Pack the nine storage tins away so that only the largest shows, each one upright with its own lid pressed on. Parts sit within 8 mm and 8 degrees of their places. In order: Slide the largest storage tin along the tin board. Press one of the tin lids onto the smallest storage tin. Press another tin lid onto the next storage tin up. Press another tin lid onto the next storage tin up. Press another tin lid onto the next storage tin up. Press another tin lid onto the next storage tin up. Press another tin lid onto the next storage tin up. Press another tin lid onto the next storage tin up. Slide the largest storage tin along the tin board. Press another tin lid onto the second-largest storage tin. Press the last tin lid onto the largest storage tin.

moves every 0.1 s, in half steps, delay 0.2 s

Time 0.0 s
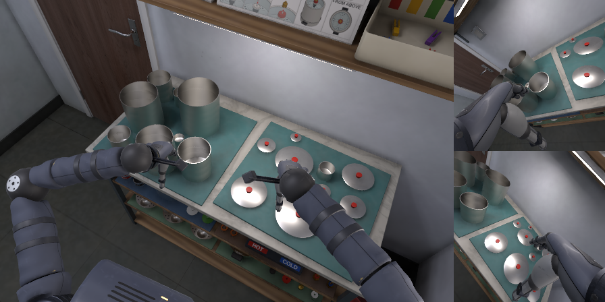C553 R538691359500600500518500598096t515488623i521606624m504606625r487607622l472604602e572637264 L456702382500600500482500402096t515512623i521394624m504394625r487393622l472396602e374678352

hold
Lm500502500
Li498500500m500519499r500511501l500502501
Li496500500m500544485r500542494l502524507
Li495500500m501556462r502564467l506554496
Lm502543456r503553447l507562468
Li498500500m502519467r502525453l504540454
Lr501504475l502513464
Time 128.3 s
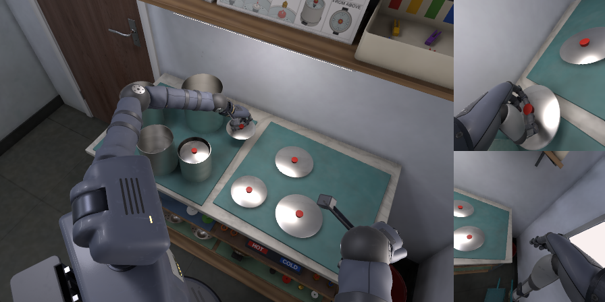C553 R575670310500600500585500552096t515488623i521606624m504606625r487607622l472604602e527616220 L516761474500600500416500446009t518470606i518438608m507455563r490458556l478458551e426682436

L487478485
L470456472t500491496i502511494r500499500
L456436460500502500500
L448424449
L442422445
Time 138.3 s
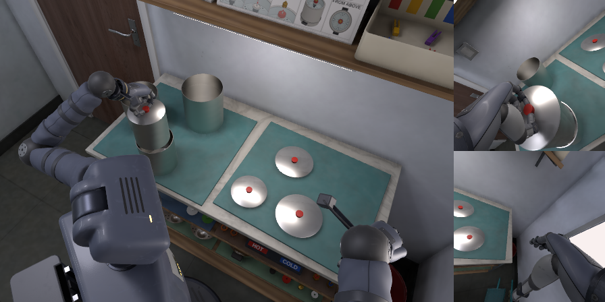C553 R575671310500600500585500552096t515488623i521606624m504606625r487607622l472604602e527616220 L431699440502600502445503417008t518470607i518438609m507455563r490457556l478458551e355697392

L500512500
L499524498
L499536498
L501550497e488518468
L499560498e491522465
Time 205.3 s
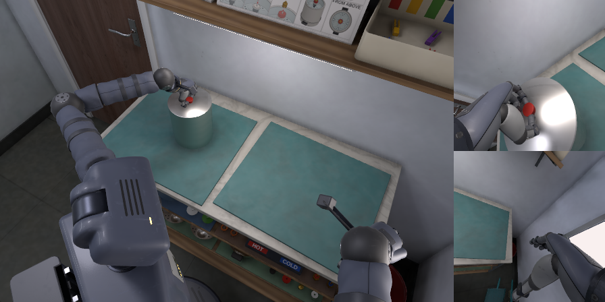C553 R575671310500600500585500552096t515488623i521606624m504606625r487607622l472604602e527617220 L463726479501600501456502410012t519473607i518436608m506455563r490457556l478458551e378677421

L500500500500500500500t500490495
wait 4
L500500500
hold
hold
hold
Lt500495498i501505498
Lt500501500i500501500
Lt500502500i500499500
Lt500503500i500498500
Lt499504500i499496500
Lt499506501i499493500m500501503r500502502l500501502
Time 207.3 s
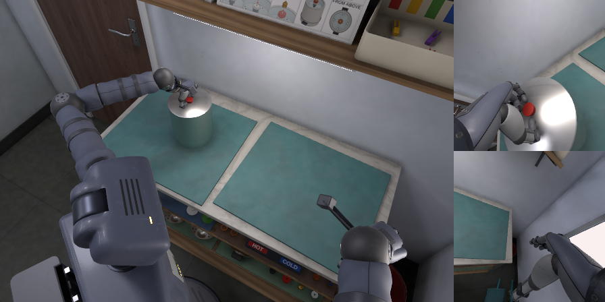C553 R575671310500600500585500552096t515488623i521606624m504606625r487607622l472604602e527617221 L463726479501600501456502410024t517480607i516426607m506457570r490460562l478460556e378677421

L501480502i500499500m500499502r500500502
L501464504502500499500t499508506i499490507r500500502
L501452502t499511509i499491507l500500502
L494446487i499491507
L481448468t499505504l501500501
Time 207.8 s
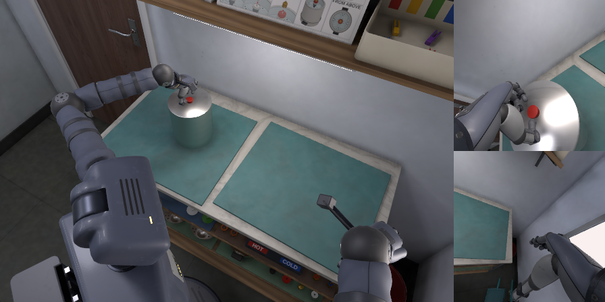C553 R575671310500600500585500552096t515488623i521606624m504606625r487607622l472604602e527617221 L463721479501600502456502410029t516483609i516421612m506456574r490460565l478460558e378677421

L466452446t498501501
L456456428t499500500l501501501
L451462419
L450470417t501500500e447508452
L455478426e456512453
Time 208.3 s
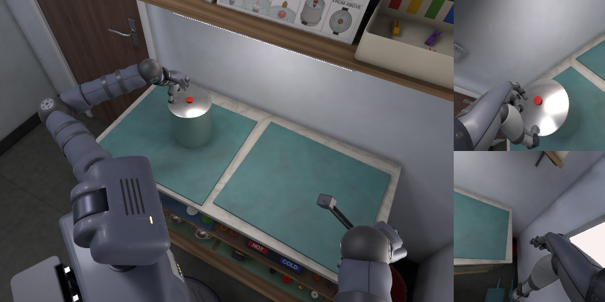C553 R575671310500600500585500552096t515488623i521606624m504606625r487607622l472604602e527617221 L455708467501600503456503410040t514491615i515415616m506456574r490460566l479461560e371677415

L465484442e467512462
L478492465
L493498485
hold
hold
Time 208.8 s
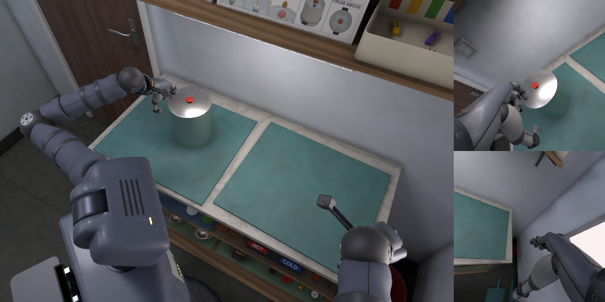C553 R575671310500600500585500552096t515488623i521606624m504606625r487607622l472604602e527617221 L446703451501600503456503410040t515491615i515415616m506456574r490460566l479461560e361679404

L500500500
hold
hold
hold
hold
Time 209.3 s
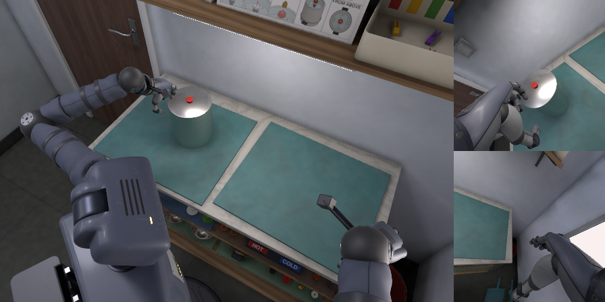C553 R575671310500600500585500552096t515488623i521606624m504606625r487607622l472604602e527617221 L446703451501600502456502410040t515491615i515415616m506456574r490460566l479461560e361679404

hold
hold
hold
hold
hold
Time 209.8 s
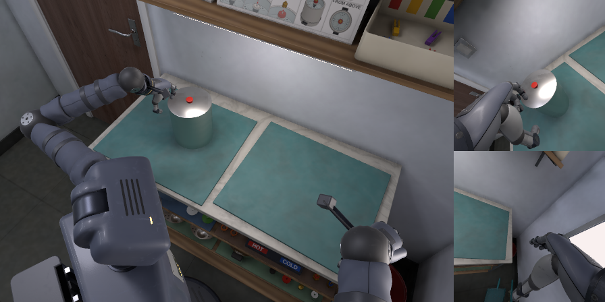C553 R575671310500600500585500552096t515488623i521606624m504606625r487607622l472604602e527617221 L446704451501600502456502410040t515491615i515415616m506456574r490460566l479461560e361679404

hold
hold
hold
hold
hold
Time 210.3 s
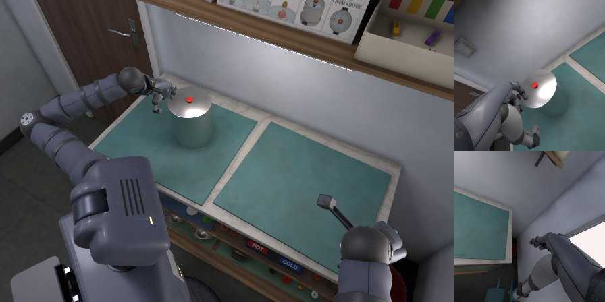C553 R575671310500600500585500552096t515488623i521606624m504606625r487607622l472604602e527617221 L446703451501600502456502410040t515491615i515415616m506456574r490460566l479461560e361679404

done
